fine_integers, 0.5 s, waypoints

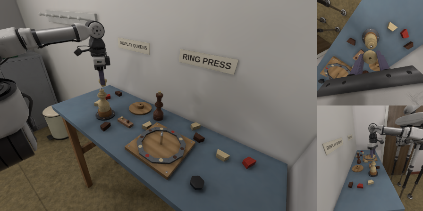R 688 179 207, 0 0 -100, 69 73 0, 37. Base. Camera 189 -365 498, 77 36 -52, 45 -89 5
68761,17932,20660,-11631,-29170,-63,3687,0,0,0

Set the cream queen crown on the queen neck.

69048,18478,20912,-11262,-29320,-115,0,-9,9,0
